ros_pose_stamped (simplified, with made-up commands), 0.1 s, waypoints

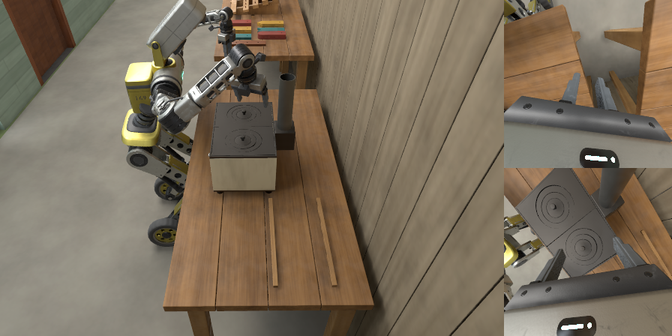R 384 -384 388, 18 31 -93, 87 -49 0, 90. L 329 400 203, 0 0 -100, 54 84 0, 30. Base. Camera 275 -1461 1065, 7 73 -68, 99 -10 -1
right_pose: {position: {x: 0.3842, y: -0.3841, z: 0.3882}, orientation: {x: -0.847, y: -0.499, z: -0.158, w: 0.091}}
right_gripper: {position: 0.0896}
left_pose: {position: {x: 0.3289, y: 0.3999, z: 0.2026}, orientation: {x: 0.280, y: 0.960, z: 0.000, w: 0.002}}
left_gripper: {position: 0.0298}
base: {forward: 0.0000, left: 0.0000, turn_left: 0.000}

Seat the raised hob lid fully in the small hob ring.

right_pose: {position: {x: 0.3854, y: -0.3841, z: 0.3908}, orientation: {x: -0.847, y: -0.498, z: -0.161, w: 0.091}}
left_pose: {position: {x: 0.3289, y: 0.3997, z: 0.2027}, orientation: {x: 0.280, y: 0.960, z: 0.000, w: 0.001}}
base: {forward: -0.0004, left: 0.0000, turn_left: 0.000}
